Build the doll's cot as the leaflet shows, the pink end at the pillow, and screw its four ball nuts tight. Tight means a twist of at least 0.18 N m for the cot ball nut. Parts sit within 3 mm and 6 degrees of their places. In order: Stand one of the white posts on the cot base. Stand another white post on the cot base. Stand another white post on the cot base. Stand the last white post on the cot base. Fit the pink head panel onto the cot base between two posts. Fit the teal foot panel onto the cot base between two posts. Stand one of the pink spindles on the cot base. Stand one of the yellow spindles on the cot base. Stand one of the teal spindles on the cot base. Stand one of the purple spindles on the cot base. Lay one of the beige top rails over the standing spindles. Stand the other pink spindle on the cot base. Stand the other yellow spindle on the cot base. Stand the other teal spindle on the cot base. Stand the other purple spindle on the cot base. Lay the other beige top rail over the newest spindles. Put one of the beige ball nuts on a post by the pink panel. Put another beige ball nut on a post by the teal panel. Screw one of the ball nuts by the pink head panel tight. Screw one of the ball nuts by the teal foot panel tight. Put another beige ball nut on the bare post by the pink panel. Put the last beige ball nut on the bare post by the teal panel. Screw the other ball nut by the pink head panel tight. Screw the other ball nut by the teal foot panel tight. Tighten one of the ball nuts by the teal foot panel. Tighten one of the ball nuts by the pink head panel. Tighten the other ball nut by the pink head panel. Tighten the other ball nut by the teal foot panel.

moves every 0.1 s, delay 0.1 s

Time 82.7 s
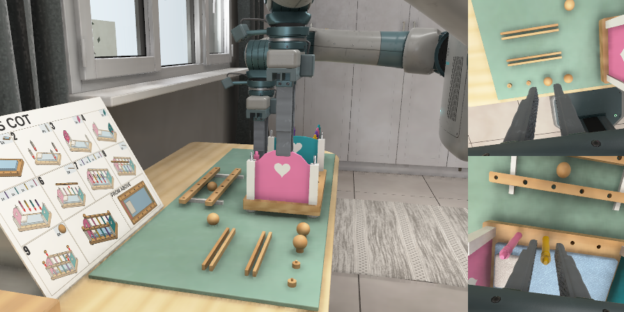C515 R517570508500600500525500597030e553495585 L523543433500600500525500597026e534470349

R502493500
R502484500
R501466501
R501446501
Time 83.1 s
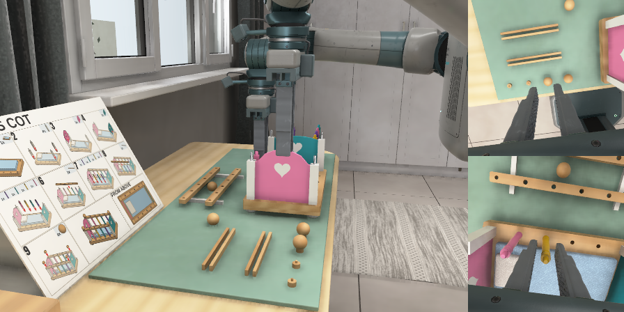C515 R517568508500600500524500597030e553494585 L523543433500600500525500597026e534470349

R503432505
R507428514
R514439531500500500505e523466523
R522460551e534480540
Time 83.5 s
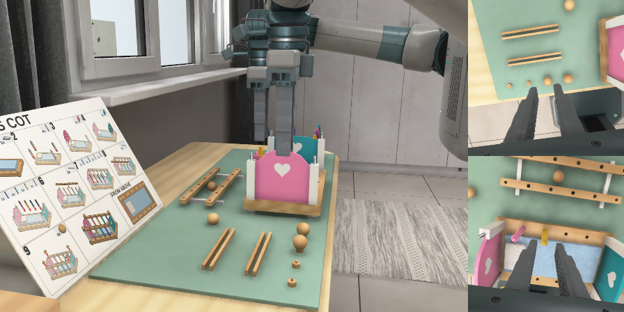C515 R518550509500600500525500597030e555484586 L523543433500600500525500597026e534470349

R528481568e545494554
R533495578e553504560
R534501582
R535504583
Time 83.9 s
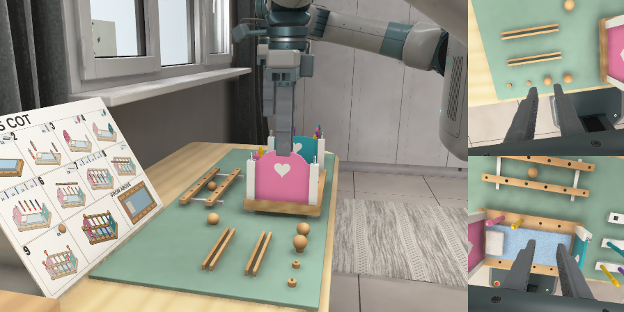C515 R525540528499600500525501597035e568479602 L523543433500600500525500597026e534470349

R535506583
R535509583
R532519575e565519540
R527534561
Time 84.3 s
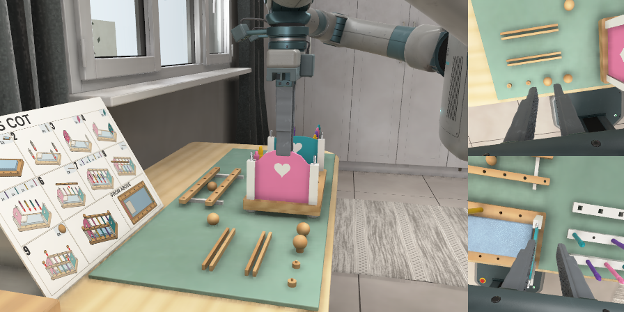C515 R535542554499600499524501597035e590484620 L523543433500600500525500597026e534470349

R519542542
R511541523
R505531510
hold
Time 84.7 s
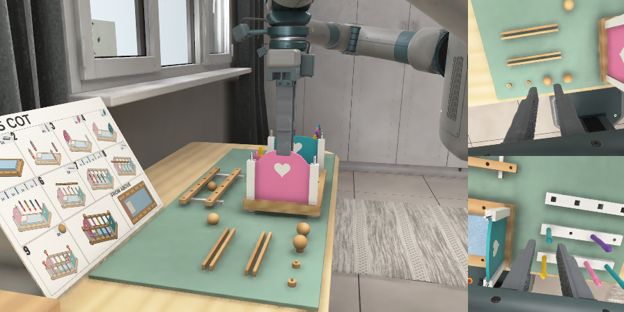C515 R542554571500600499525501597035e604492629 L523543433500600500525500597026e534470349

R502507500
hold
hold
R501500500
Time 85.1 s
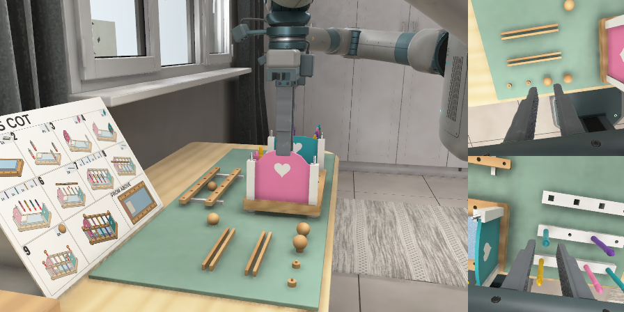C515 R543558572500600500525500597035e605494629 L523543433500600500525500597026e534470349

hold
hold
hold
R500499499
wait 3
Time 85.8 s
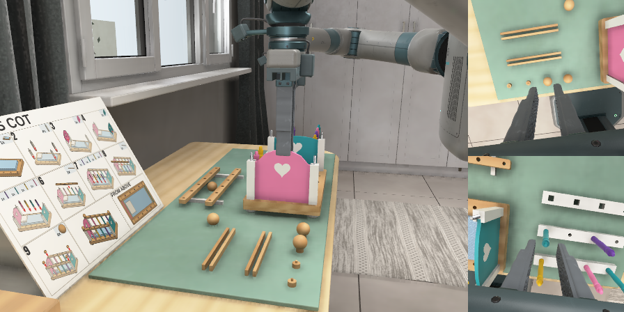C515 R543558572500600500525500597035e605494629 L523543433500600500525500597026e534470349

R501506499
R501515499
R501528499
R501537500
R501537500
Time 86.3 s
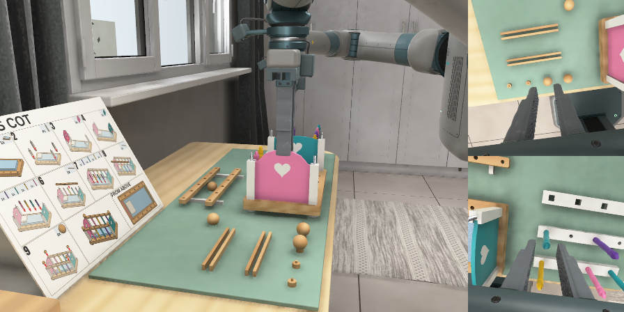C515 R543563571500600500525500597035e605496629 L523543433500600500525500597026e534470349

R501530500
R501519500
hold
hold
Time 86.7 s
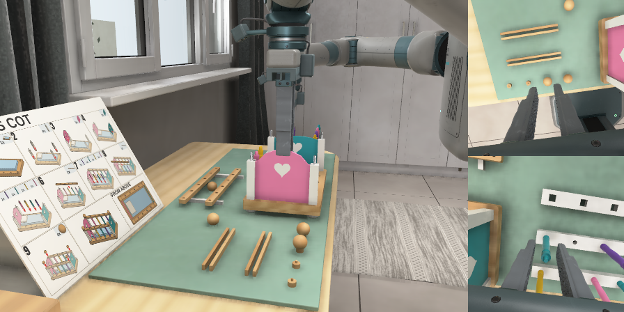C515 R543573571500600500525500597035e605501630 L523543433500600500525500597026e534470349

R500500499500500500465
Re498496499
hold
hold
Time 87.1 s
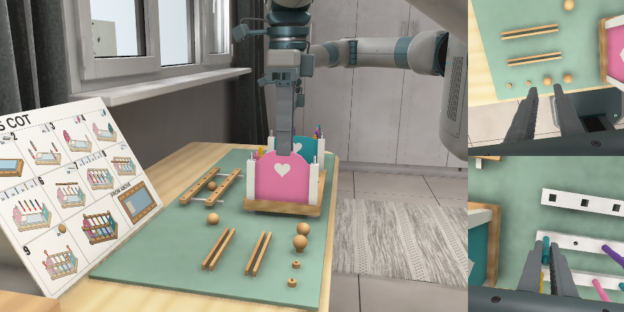C515 R543574571500600500525500597012e605501629 L523543433500600500525500597026e534470349

R501499500
hold
hold
R501490500
R501479500
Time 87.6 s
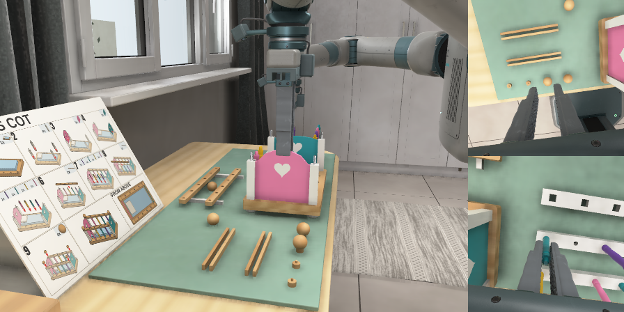C515 R543574571500600500525500597012e604500629 L523543433500600500525500597026e535471349

R501459500
R501441499
R500426498
R499421494e493464494
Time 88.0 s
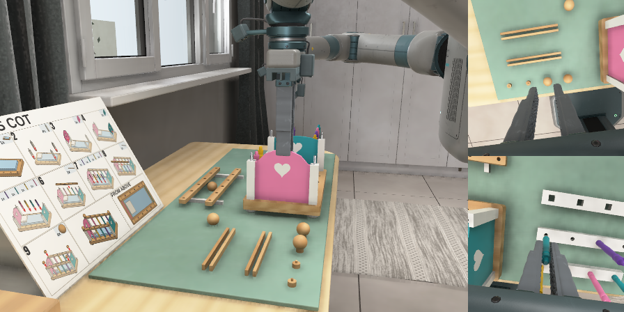C515 R542564572500600500525500597012e605496629 L523543433500600500525500597026e535471349

R493430480e479464487
R486444464e463466478
R477465446e448475470
R471481433e438480461
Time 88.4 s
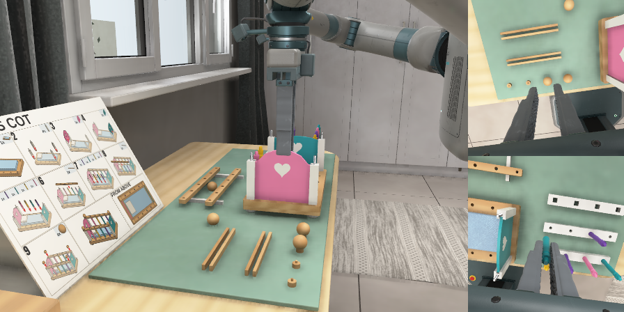C515 R540541567500600500525500597012e600485626 L523543433500600500525500597026e534470349

R468492425e433485454
R468498422e434488449
R468503422e437491445
R470510426
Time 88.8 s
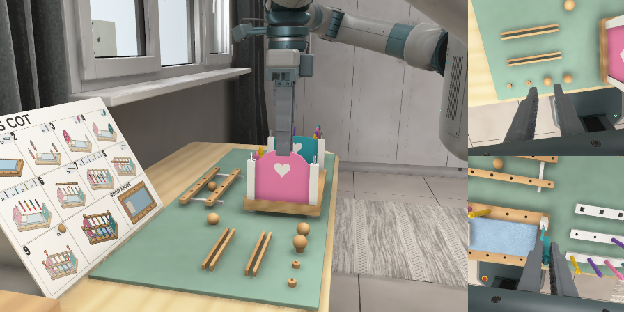C515 R530537545501600500525499597012e580479612 L523543433500600500525500597026e534470349

R475526439
R482542456
R490556475
R496561489
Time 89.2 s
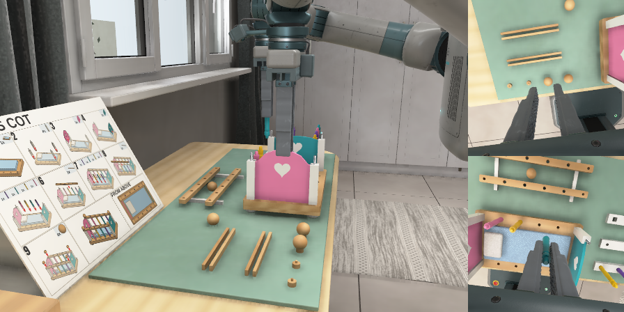C515 R522543524501600501525499597012e563480597 L523543433500600500525500597026e534470349

R500555497
R501542499
R502525500
hold
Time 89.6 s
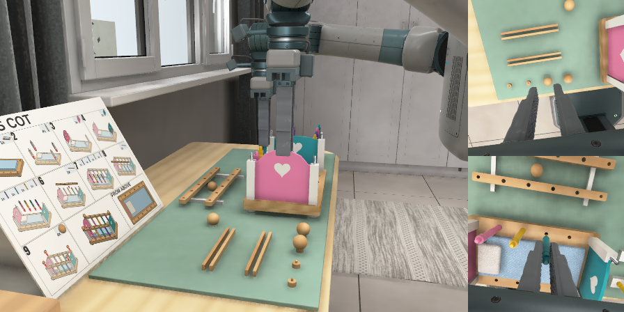C515 R520561521501600500525500597012e560491596 L523543433500600500525500597026e534470349

hold
R501501501
hold
hold
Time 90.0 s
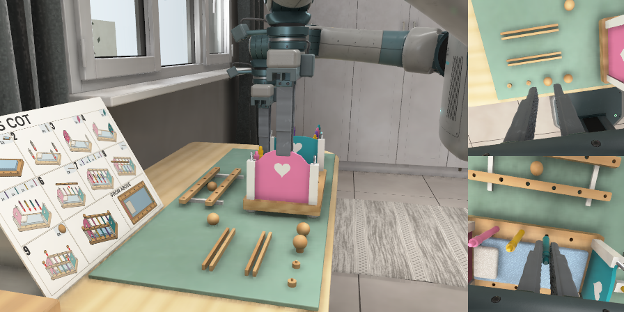C515 R521564521500600500525500597012e560493596 L523543433500600500525500597026e534470349

hold
hold
hold
R502499501
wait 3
R501503501e500499500
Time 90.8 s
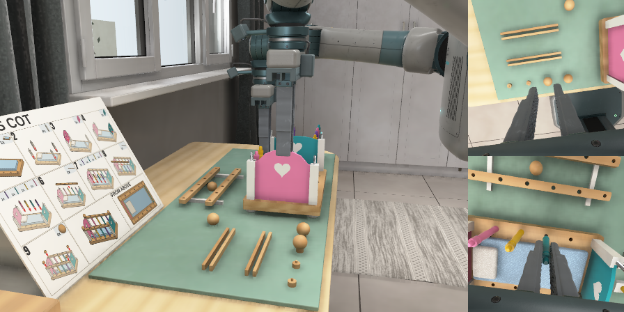C515 R521564521500600500525500597012e560493596 L523543433500600500525500597026e534470349

R501507501
R501509501
R501510500
R501510500
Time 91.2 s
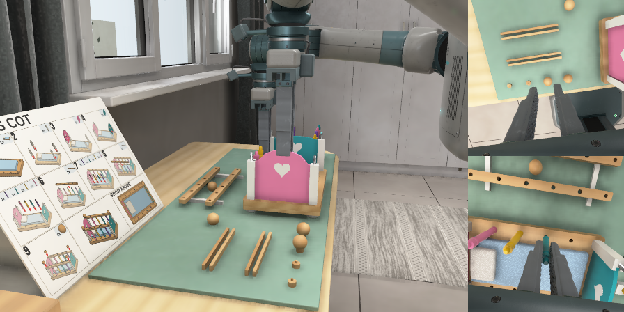C515 R521566521500600500525500597012e560493596 L523543433500600500525500597026e534470349

R501510500
hold
hold
R501501500
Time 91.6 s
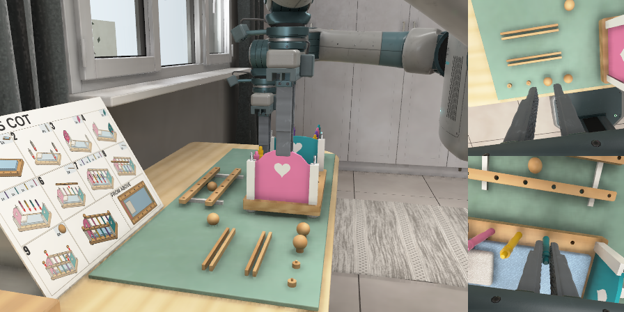C515 R521569521500600500525500597012e560495596 L523543433500600500525500597026e534470349

hold
hold
R501500500500500500518
hold
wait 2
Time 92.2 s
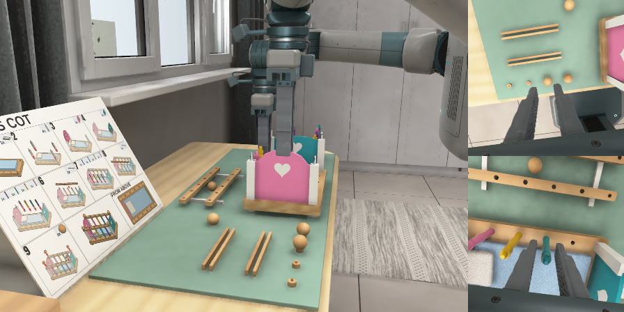C515 R521570521500600500525500597030e560495596 L523543433500600500525500597026e534470349

R501494501
R501486501
R501470501
R501450500
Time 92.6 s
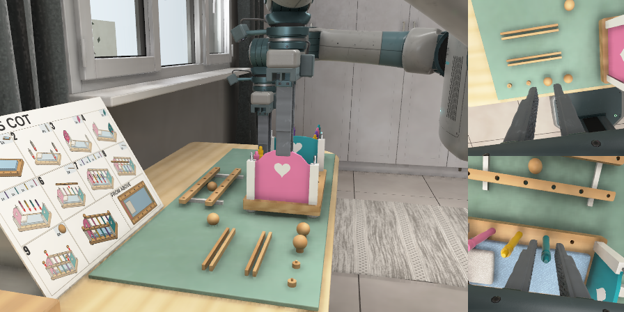C515 R521568521500600500525500597030e560494596 L523543433500600500525500597026e534470349

R502437502
R503433507
R508443520500500500504e517469512
R516462538e529480527
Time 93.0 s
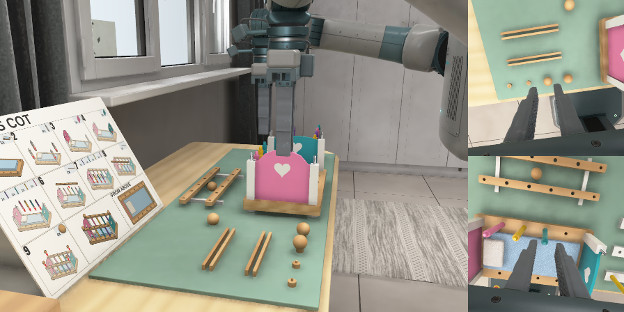C515 R521549522500600500525500597031e562485596 L523543433500600500525500597026e534470349

R523480556
R527493569
R530499576
R531502579e563512550
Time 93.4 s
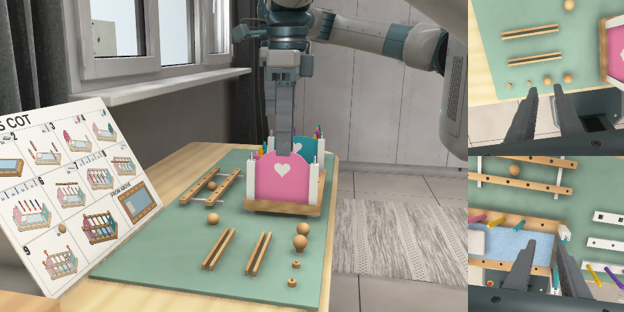C515 R527542539500600500525501597034e573481607 L523543433500600500525500597026e534470349

R531503580e566512546
R532503580e567514541
R531503580e568513536
R532503580
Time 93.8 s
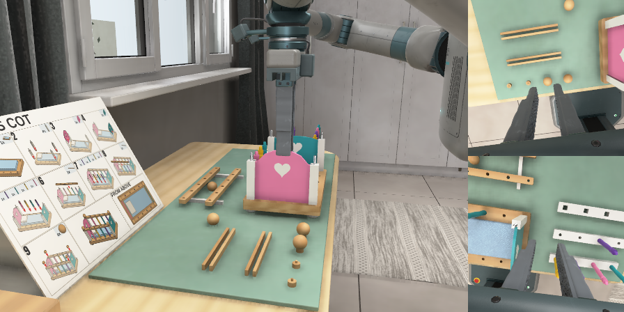C515 R537543565500600499525501597034e594485623 L523543433500600500525500597026e534470349

R531504579501500500504
R530505577
R526514566
R520528549501500500497
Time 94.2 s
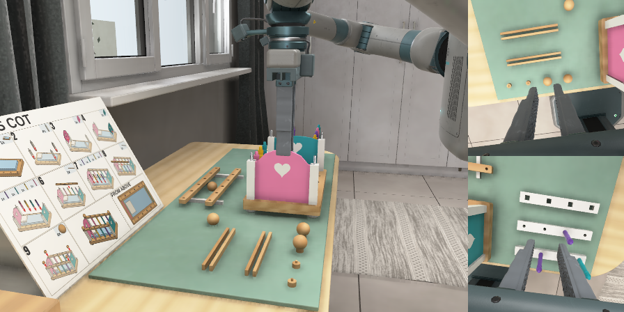C515 R546545590499600499525501597038e616490633 L523543433500600500525500597026e534470349

R513537530
R507537515
R503528506
hold
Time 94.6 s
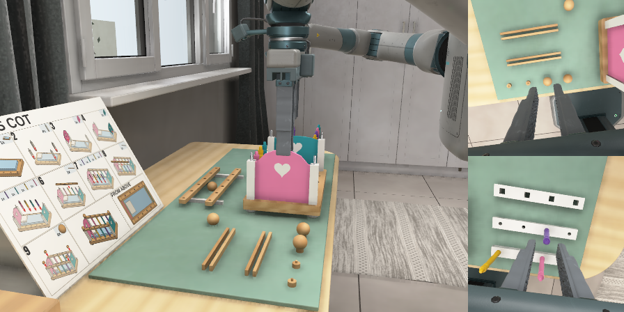C515 R550556601500600500524501597035e627495636 L523543433500600500525500597026e534470349

R501506499
Re499498500
hold
hold
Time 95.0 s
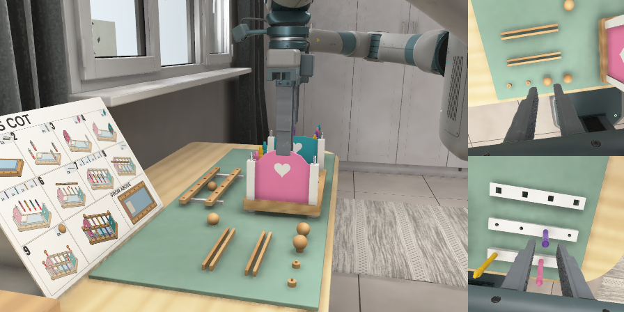C515 R550558601500600500524500597035e628497636 L523543433500600500525500597026e534470349

hold
R501506499
R501514499
R501528499
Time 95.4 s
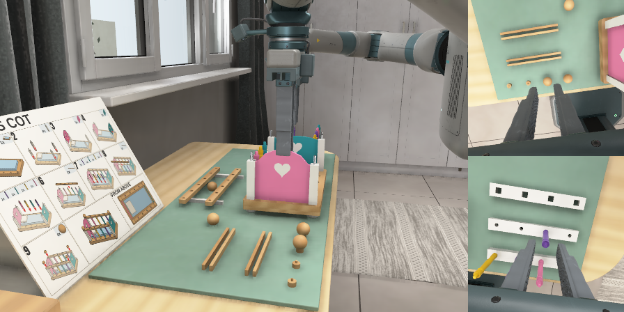C515 R550559601500600500524500597035e628496636 L523543433500600500525500597026e534470349

R501537500
R502537500
R501530500
R501518499500500500500
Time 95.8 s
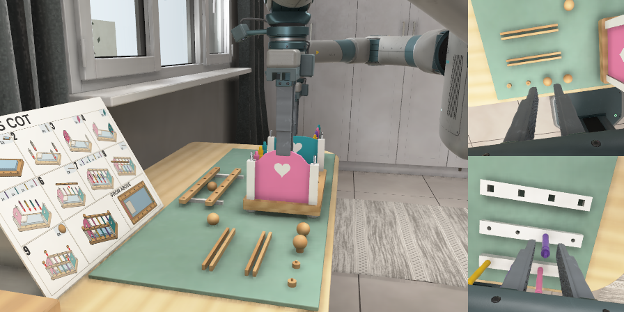C515 R550570601500600500525500597035e628500636 L523543433500600500525500597026e534470349

R501509499
hold
R501500499500500500465
hold
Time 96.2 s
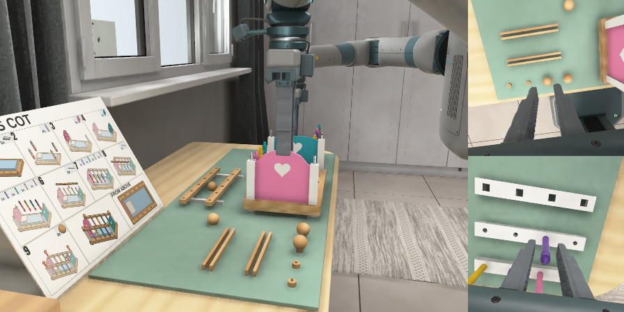C515 R550574601500600500525500597035e627501636 L523543433500600500525500597026e534470349

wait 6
R500499499
hold
hold
R500491499
R500480498
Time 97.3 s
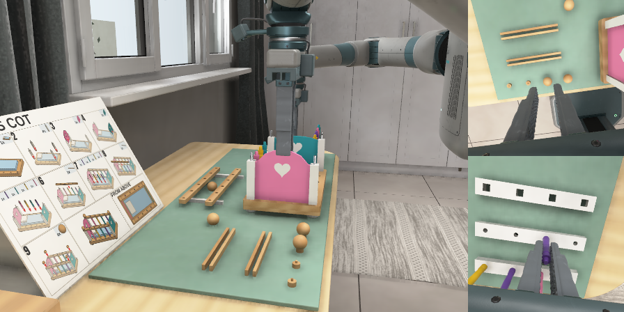C515 R550574601500600500525500597012e627501636 L523543433500600500525500597026e534470349

R499461495e496486499
R497446488e491479498
R490441472
R484445455
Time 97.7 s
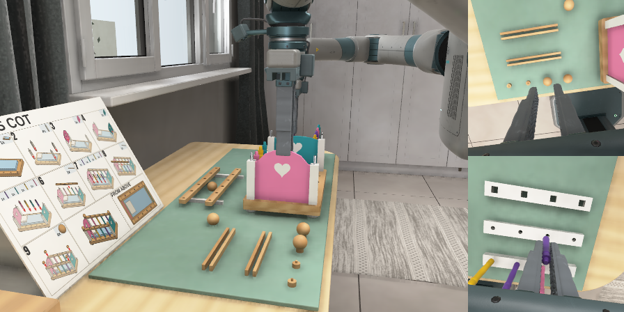C515 R549564599500600500525500597012e627498636 L523543433500600500525500597026e534470349

R478455441
R474464433
R473469428e435478475
R472471426e434476470
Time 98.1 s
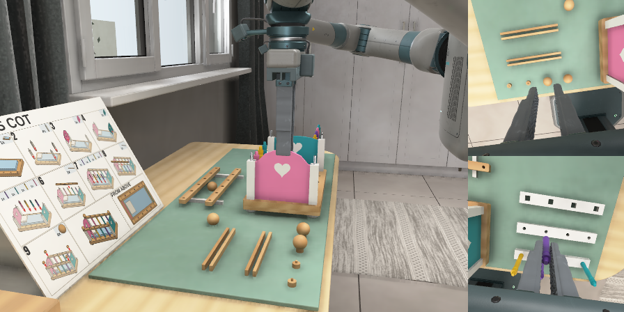C515 R543549583500600500525500597012e612491632 L523543433500600500525500597026e534470349

R473471426e435475465
R473472426e437475461
R472473426e439476457
R473476428e442478454
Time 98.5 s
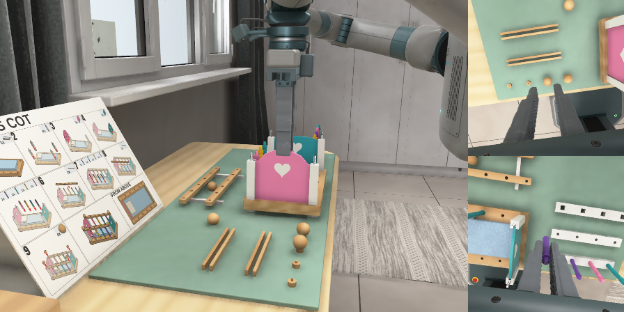C515 R534540560501600500525499597012e591483621 L523543433500600500525500597026e534470349

R476491436
R481509448
R488533465
R494550481
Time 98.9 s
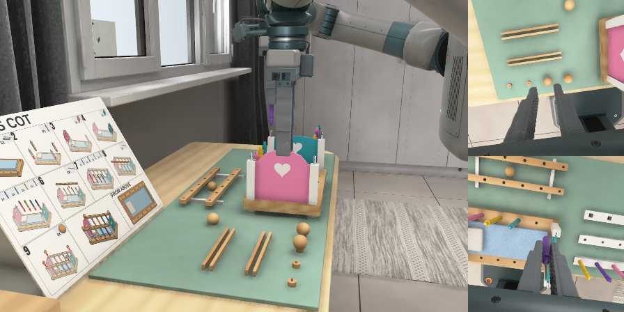C515 R526536539501600501525499597012e574478607 L523543433500600500525500597026e534470349

R498561492e490534499
R500562498e495535503
R502553499e497530503
R502540500e499523503
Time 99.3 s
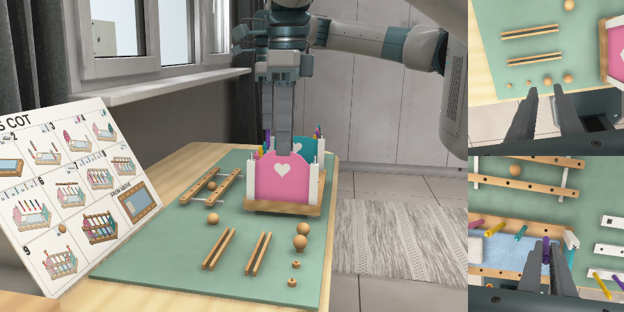C515 R524553534501600500525500597012e569487605 L523543433500600500525500597026e534470349

R502523500
R501511500
hold
R501501500
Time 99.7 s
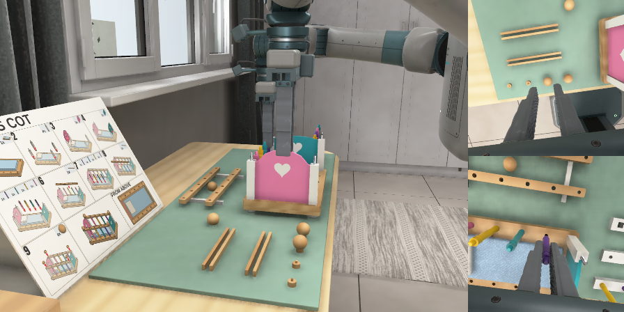C515 R524564534500600500525500597012e569492606 L523543433500600500525500597026e534470349

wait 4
R501499501
hold
hold
R501503501
